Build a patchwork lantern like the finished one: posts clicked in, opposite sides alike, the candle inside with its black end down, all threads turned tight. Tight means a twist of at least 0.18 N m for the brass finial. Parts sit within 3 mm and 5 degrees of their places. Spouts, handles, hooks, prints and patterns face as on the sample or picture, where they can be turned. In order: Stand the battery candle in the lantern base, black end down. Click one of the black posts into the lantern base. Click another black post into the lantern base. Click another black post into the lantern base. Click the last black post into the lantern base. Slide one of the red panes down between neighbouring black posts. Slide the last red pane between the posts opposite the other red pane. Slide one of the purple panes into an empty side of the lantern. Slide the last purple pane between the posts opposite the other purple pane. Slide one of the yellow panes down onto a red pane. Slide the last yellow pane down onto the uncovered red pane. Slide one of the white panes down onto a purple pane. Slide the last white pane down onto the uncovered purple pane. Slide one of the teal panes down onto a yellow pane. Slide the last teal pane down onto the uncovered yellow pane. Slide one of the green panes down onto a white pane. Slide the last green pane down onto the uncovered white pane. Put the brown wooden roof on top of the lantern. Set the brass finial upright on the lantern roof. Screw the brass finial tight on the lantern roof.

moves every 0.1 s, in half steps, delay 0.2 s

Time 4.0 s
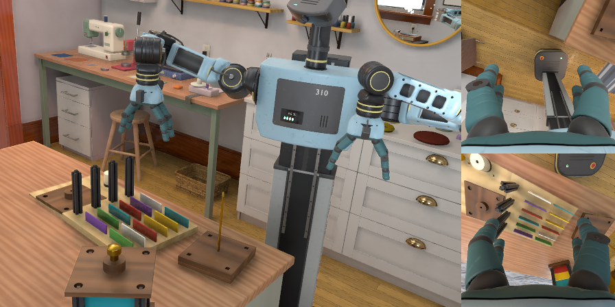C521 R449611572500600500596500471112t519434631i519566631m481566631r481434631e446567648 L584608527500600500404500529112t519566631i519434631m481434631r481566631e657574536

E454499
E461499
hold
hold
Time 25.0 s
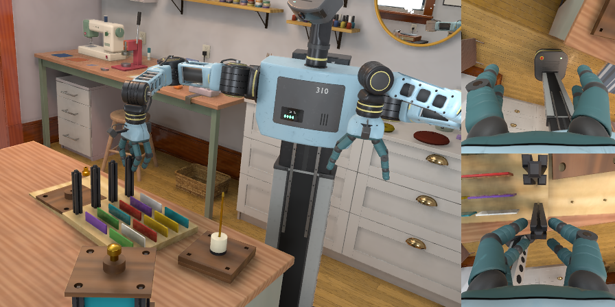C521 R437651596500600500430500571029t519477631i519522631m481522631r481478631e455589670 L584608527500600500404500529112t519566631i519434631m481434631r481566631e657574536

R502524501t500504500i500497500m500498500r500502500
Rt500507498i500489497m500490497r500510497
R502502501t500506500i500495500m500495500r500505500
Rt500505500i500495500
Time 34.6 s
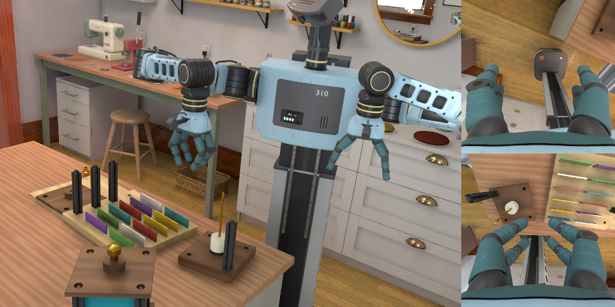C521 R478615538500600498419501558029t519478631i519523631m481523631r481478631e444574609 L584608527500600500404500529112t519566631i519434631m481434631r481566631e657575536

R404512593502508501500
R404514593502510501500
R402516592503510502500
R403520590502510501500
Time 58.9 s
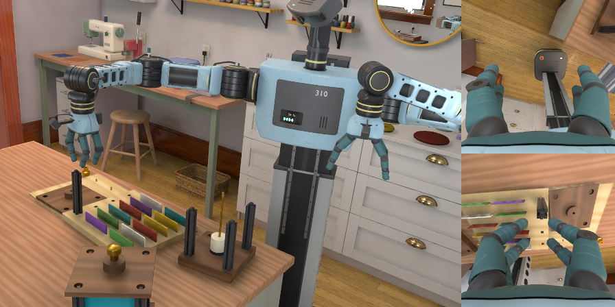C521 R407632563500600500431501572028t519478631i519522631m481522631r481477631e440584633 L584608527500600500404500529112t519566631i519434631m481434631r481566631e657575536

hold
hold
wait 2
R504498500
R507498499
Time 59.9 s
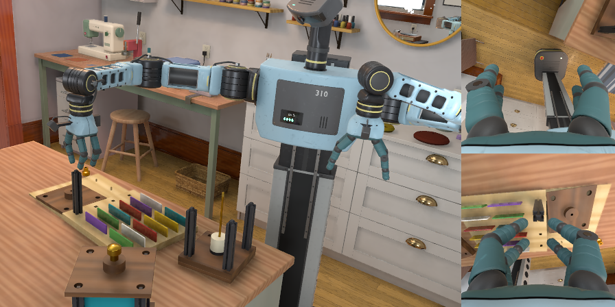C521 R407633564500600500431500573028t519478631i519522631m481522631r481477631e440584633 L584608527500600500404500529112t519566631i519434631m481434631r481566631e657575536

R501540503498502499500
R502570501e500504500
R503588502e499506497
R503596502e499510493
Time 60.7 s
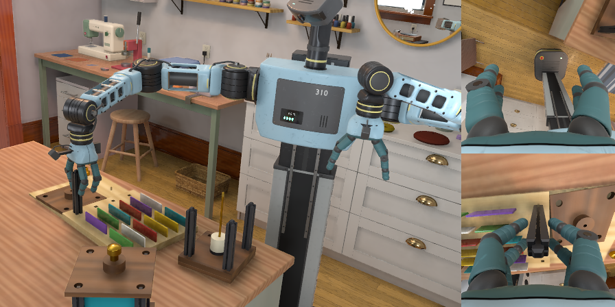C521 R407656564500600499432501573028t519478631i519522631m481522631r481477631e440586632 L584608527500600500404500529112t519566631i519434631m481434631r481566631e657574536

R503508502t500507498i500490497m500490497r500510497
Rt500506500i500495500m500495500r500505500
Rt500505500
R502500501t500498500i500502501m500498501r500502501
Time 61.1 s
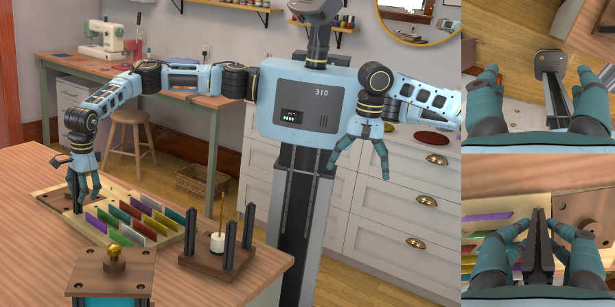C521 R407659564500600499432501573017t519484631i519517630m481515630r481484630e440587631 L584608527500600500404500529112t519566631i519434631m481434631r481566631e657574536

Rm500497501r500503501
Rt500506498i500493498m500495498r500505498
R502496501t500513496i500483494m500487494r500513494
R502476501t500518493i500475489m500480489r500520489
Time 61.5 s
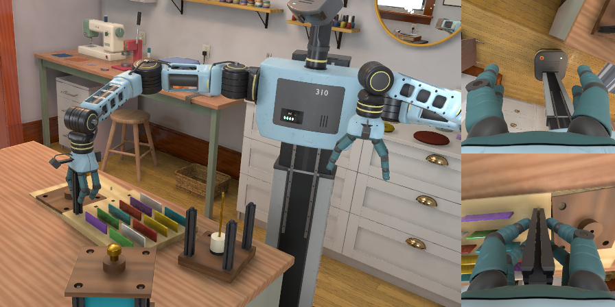C521 R407659564500600499432501573019t519483631i519518631m481513631r481486631e440587631 L584608527500600500404500529112t519566631i519434631m481434631r481566631e657574536

R504452500500504500500t500517493r500518490
R523432497500516500500i500476489r500514493
R547426490500528500500m500487493
R580432481500538500500
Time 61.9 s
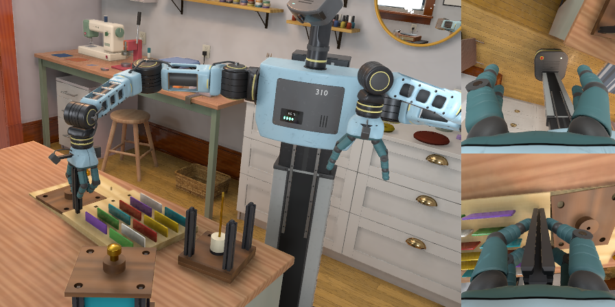C521 R407654563500600499433501574013t518487630i519516631m481505627r481494627e440586632 L584608527500600500404500529112t519566631i519434631m481434631r481566631e657574536

R602446474502542501500r500513493
R619462468501542498500
R624474467501542498500
R629482467501542498500
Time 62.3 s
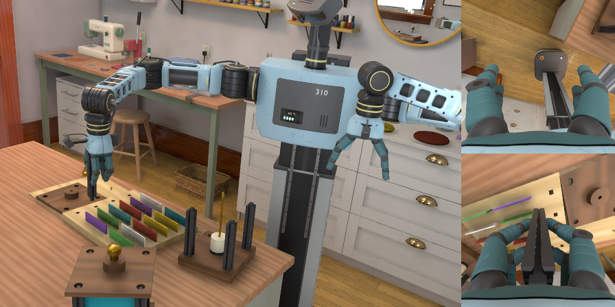C521 R424642559499600499454500589013t518487630i519516631m481505627r481495627e440585634 L584608527500600500404500529112t519566631i519434631m481434631r481566631e657574536

R630488465501540498500
R631492466499538497500e499490453 Le500502500
R631496466499538497500
R631496466499538497500
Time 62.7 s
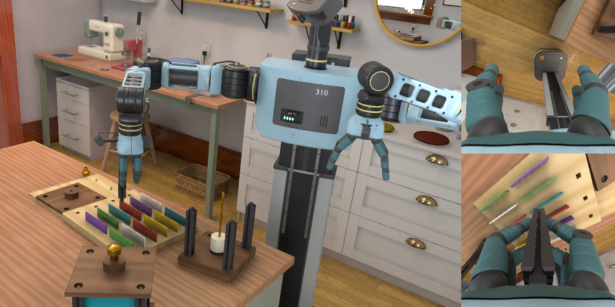C521 R446640552499600499478500598013t518487630i519516631m481505627r481495627e440584629 L584608527500600500404500529112t519566631i519434631m481434631r481566631e657574536

R631500466501538498500
R630504465501538498500
R630508465501540498500e516488415
R629514467499542497500
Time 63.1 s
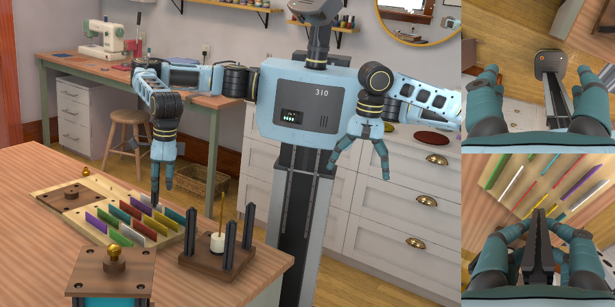C521 R469640546499600500502500600013t518487630i519516631m481505627r481495627e441582617 L584608527500600500404500529112t519566631i519434631m481434631r481566631e657574536

R626520468499542497500
R618532470499542497500
R604542474499542497500
R574546482498534499500
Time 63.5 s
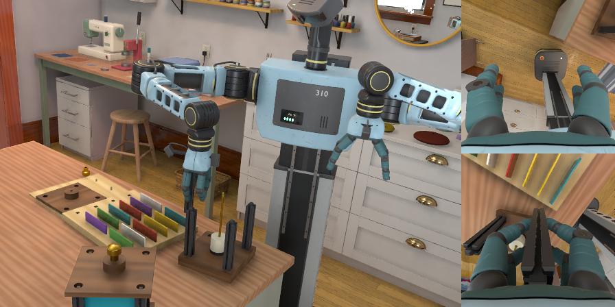C521 R492644539499600500528500596013t518487630i519516631m481505627r481495627e446582600 L584608527500600500404500529112t519566631i519434631m481434631r481566631e657574536

R544544490498526499500
R520530497
hold
hold
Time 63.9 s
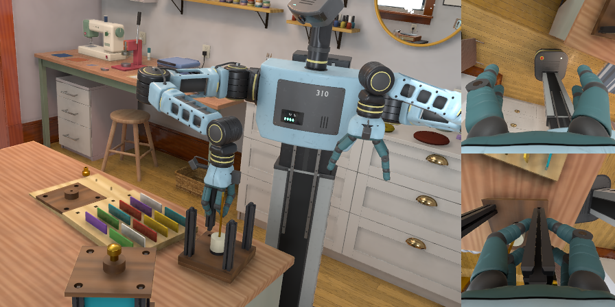C521 R502651537499600500544501590013t518487630i519516631m481505627r481495627e450584593 L584608527500600500404500529112t519566631i519434631m481434631r481566631e657574536

hold
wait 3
R498500503
hold
hold
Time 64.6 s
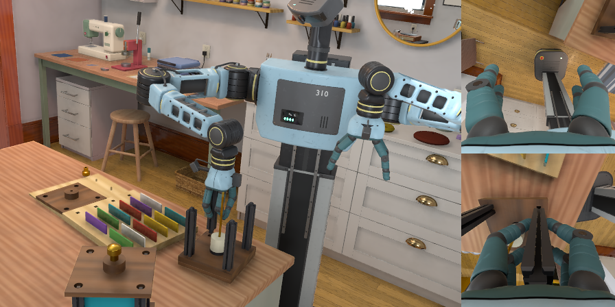C521 R502652537500600499545501589013t518487630i519516631m481505627r481495627e450585592 L584608527500600500404500529112t519566631i519434631m481434631r481566631e657574536

hold
R499504502500502500500
R499508502499504502500
R499512502
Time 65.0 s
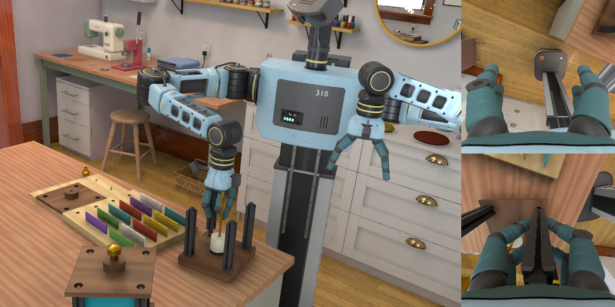C521 R502652537500600499545501589013t518487630i519516631m481505627r481495627e450585592 L584608527500600500404500529112t519566631i519434631m481434631r481566631e657574536

R499514502
R499518502
R501520503
R502524501
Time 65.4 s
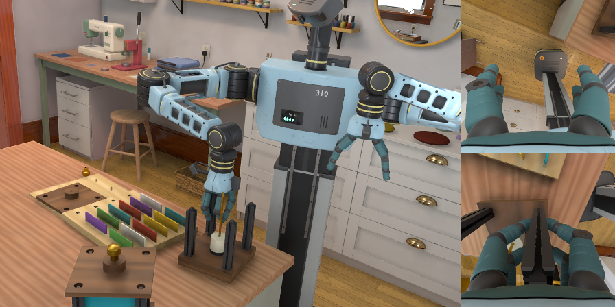C521 R501655537499600499546502589013t518487630i519516631m481505627r481495627e450586592 L584608527500600500404500529112t519566631i519434631m481434631r481566631e657574536

R502524501
R499524502
R499528502
R499528502
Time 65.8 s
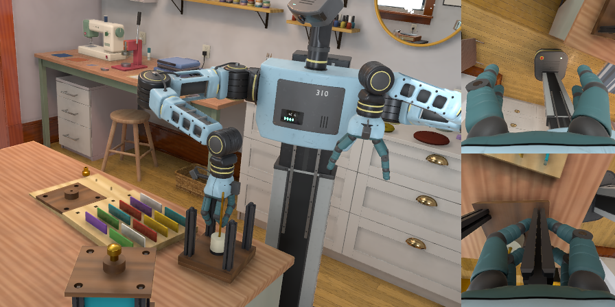C521 R502657537499600499546502589013t519487630i519516631m481505627r481495627e450587592 L584608528500600500404500529112t519566631i519434631m481434631r481566631e657574536

R499524502
R499516502
R499508502
R499500502
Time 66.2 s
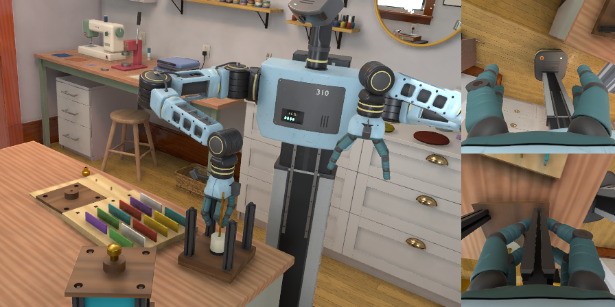C521 R502658537498600499546502589013t519487630i519516631m481505627r481495627e451587591 L585608528500600500404500529112t519566631i519434631m481434631r481566631e657575536

R499494502
hold
R501494503
hold
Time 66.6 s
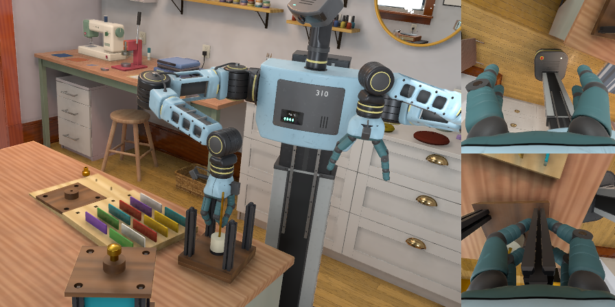C521 R501657537499600499546501589013t518487630i519516631m481505627r481495627e450587592 L584608527500600500404500529112t519566631i519434631m481434631r481566631e657575536

hold
R502498501t500512495i500481492m500490495r500510495
Rt500504499i500493498m500497499r500503499
Rt500499500i500501500m500501500r500499500
Rt500497500i500503500m500503500r500497500
Rt500495500i500505500m500505500r500495500
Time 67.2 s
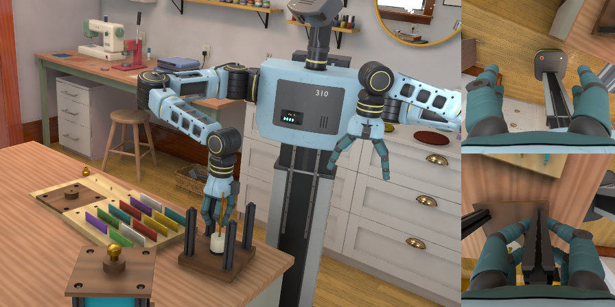C521 R501657537499600499546502589015t519486631i519517631m481507628r481494628e450587592 L584608527500600500404500529112t519566631i519434631m481434631r481566631e657574536

Rt500492500i500507500m500511502r500489502
Ri500505500m500512503r500488503
Rt500496500i500502500m500510503r500489503
R499496502m500507502
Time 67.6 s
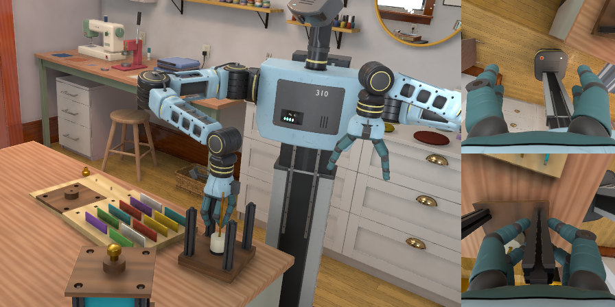C521 R502657537499600499546502589028t519478631i519523631m481515629r481485629e450587592 L584608527500600500404500529112t519566631i519434631m481434631r481566631e657574536

R499474502i500499500r500496501
R501446503
R501412503e497464505
R501388503m500501500r500499500e501454503
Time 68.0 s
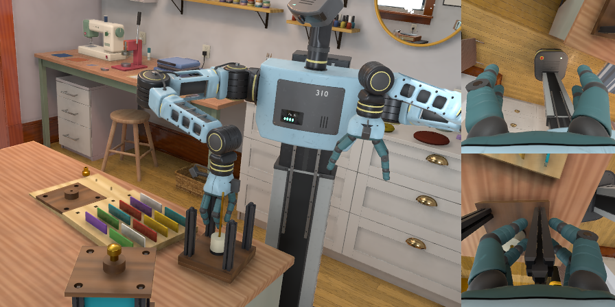C521 R501653537499600499546502589030t519477631i519523631m481521631r481479631e450586592 L584608527500600500404500529112t519566631i519434631m481434631r481566631e657574536

R498380503502502501500e499452506
R491388504502504501500e501458507
R469416501503508499500e496468516
R444454501501512498500t500505500i500494500m500495500r500505500e485488531
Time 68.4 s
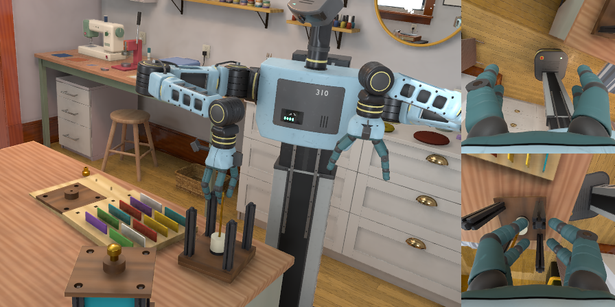C521 R501635537499600498547502588029t519477631i519523631m481522631r481478631e450579594 L584608527500600500404500529112t519566631i519434631m481434631r481566631e657574536

R416500503501516498500
R394534505500518500500i500494500r500505500
R387558505500516500500t500502500i500498500m500498500r500502500
R388570504500514500500t500504499i500492498m500493498r500507498
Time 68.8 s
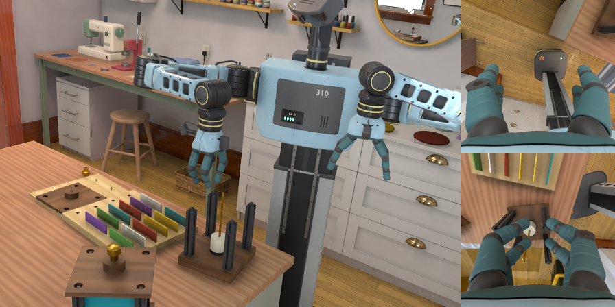C521 R488630537500600499555501584020t519482631i519518631m481518631r481482631e446577602 L584608527500600500404500529112t519566631i519434631m481434631r481566631e657574536

R392576504500514500500t500503500i500498500m500498500r500502500
R397582504501514503500t500505498i500490496m500492497r500509497
R401584504501514503500t500499500i500501500m500501500r500499500
R411584503499512502500t500500501m500501501r500499501
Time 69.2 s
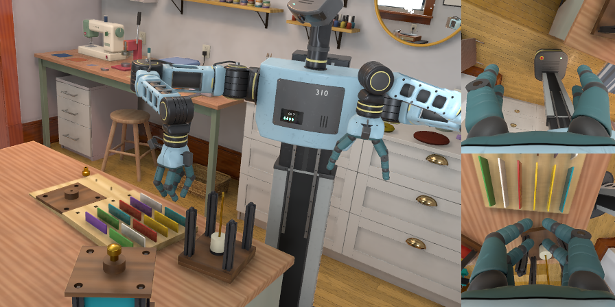C521 R468643537501600500562500578012t519485630i519513631m481514630r481486630e442583610 L584608527500600500404500529112t519566631i519434631m481434631r481566631e657574536

R436574503499510502500
R461556504499508502500t500500501
R483532502
R496514503
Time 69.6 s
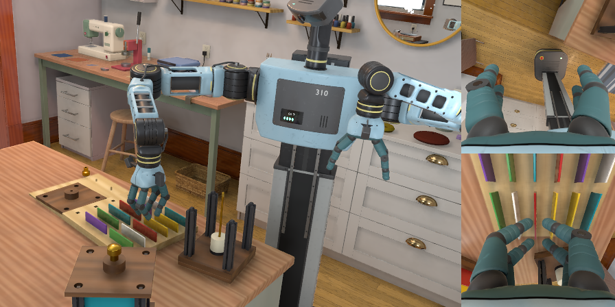C521 R454657538500600500567500574013t519485631i519514630m481515631r481485631e442587612 L584608527500600500404500529112t519566631i519434631m481434631r481566631e657574536

hold
hold
hold
hold
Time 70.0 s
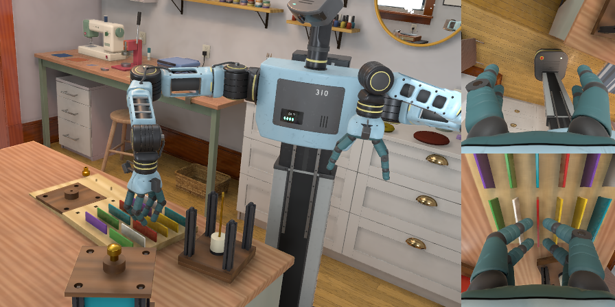C521 R454659538500600500568500573013t519485631i519514631m481515631r481485631e442587612 L584608527500600500404500529112t519566631i519434631m481434631r481566631e657574536

hold
R503498499
hold
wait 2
R501516503
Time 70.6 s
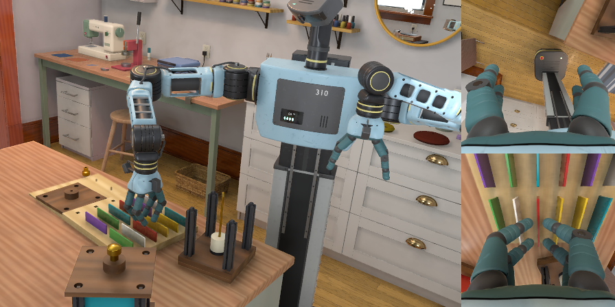C521 R454658537500600500568500573013t519485631i519514631m481515631r481485631e442587612 L584608527500600500404500529112t519566631i519434631m481434631r481566631e657574536

R501534503497500501500e501502494
R501540503
R502532501t500506500i500496501m500495500r500505500
R502520501
R503510502m500495500r500505500
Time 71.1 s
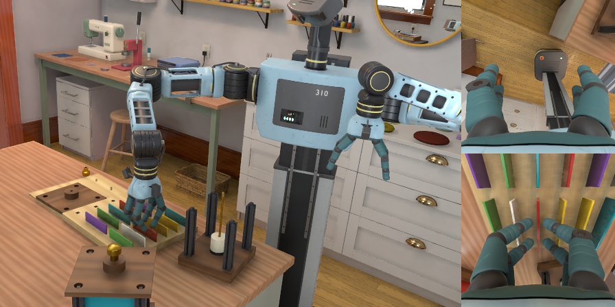C521 R454664537500600499568501573013t519485631i519514631m481515631r481485631e442588611 L584608527500600500404500529112t519566631i519434631m481434631r481566631e657574536

Rt500506500i500495500m500495500r500505500
Rt500506500i500494500m500495500r500505500
Rt500503500i500494500m500495500r500505500
Rt500505497i500493497m500493497r500506497
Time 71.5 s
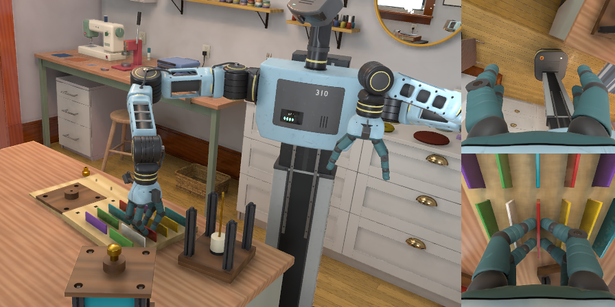C521 R454666537500600499568501573002t519492632i519510632m481510631r481491631e442589611 L584608527500600500404500529112t519566631i519434631m481434631r481566631e657574536

Rt500512493i500482490m500482490r500517491
R502496501t500520488i500472481m500472482r500527482
R502478501t500521487i500470479m500471480r500529480
R502452501500498500500t500520488i500471480r500528481
R502424501500496500500i500471481
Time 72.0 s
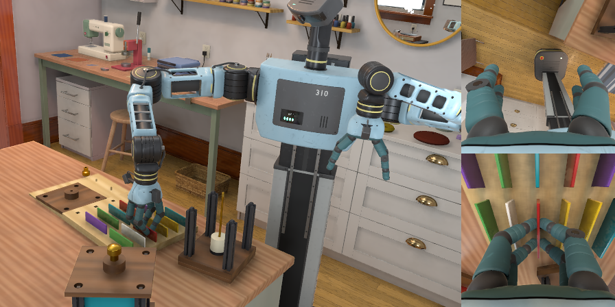C521 R454666537500600499568501573000t519494631i519508631m481507631r481493631e442588611 L584608527500600500404500529112t519566631i519434631m481434631r481566631e657574536

R504402500500494500500t500519489m500472481
R512388495500492500500
R519382490502490501500
R532384479502488501500
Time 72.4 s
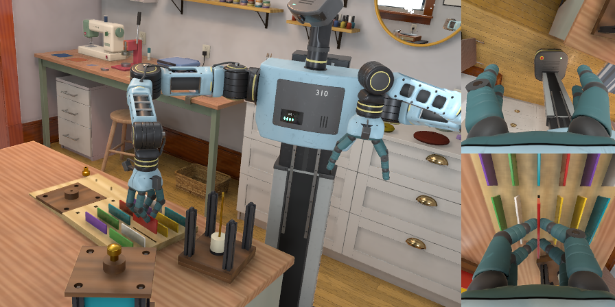C521 R454652537500600499566501575000t519494630i519508631m481507631r481494630e442584613 L584608527500600500404500529112t519566631i519434631m481434631r481566631e657574536

R546390471502486501500
R563406462501486498500
R577422454501486498500e528466431
R590444445500486500500e536466424
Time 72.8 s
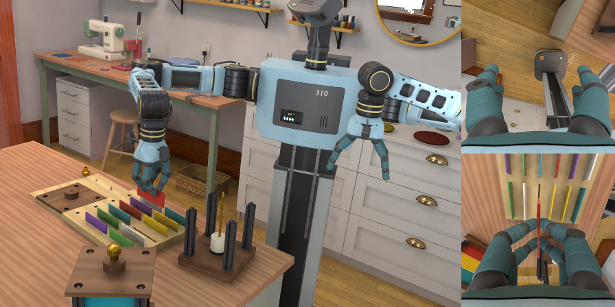C521 R460631533499600499560501580000t519494630i519508631m481507631r481494630e444579607 L584608527500600500404500529112t519566631i519434631m481434631r481566631e657574536

R599462438500488500500
R602478436500488500500
R602488436500488500500
R599500438500488500500
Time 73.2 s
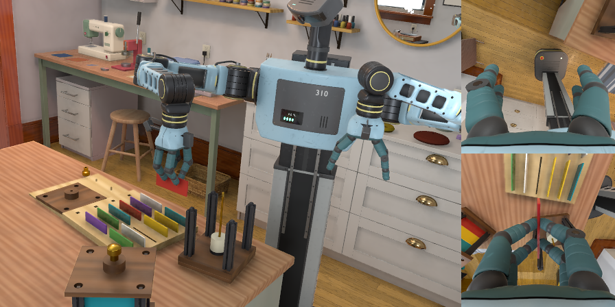C521 R476622523500600500553500585000t519494630i519508631m481507631r481494630e451574592 L584608527500600500404500529112t519566631i519434631m481434631r481566631e657575536

R591510444498490499500
R569520459498492499500
R543526476498494499500
R519520490
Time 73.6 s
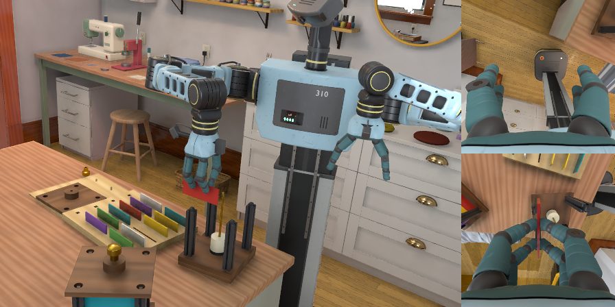C521 R494622511500600500547500588000t519494630i519508631m481507631r481494630e462574579 L584608527500600500404500529112t519566631i519434631m481434631r481566631e657575536

hold
hold
hold
hold
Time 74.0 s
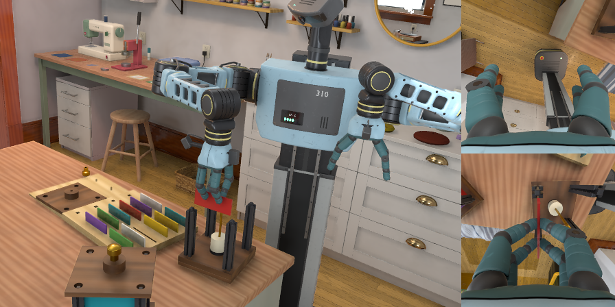C521 R498625509500600500545500589000t519494630i519508631m481507631r481494630e463575578 L584608527500600500404500529112t519566631i519434631m481434631r481566631e657575536

hold
hold
R498500503
hold
hold
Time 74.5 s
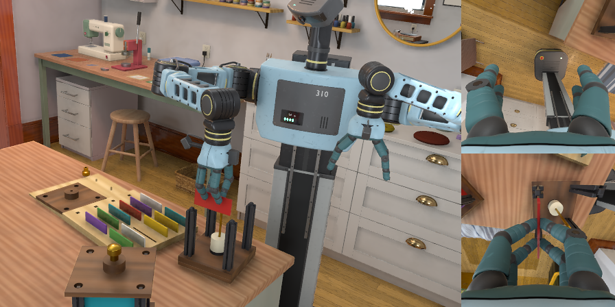C521 R498625509500600500545500589000t519494630i519508631m481507631r481494630e463575578 L584608527500600500404500529112t519566631i519434631m481434631r481566631e657575536

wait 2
R498504503500498500500
R498508503498496499500
R498512503
R501512503
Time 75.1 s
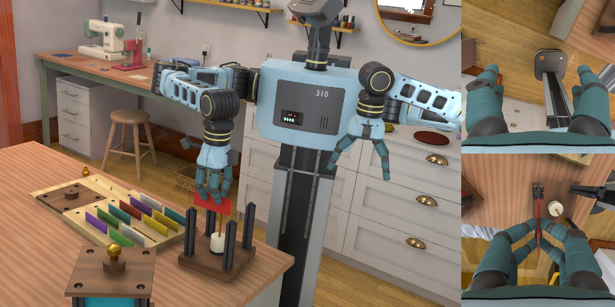C521 R497626509500600500544500590000t519494630i519508631m481507631r481494630e463575578 L584608527500600500404500529112t519566631i519434631m481434631r481566631e657575536

R501514503
R501514503
R501512503
R501508503
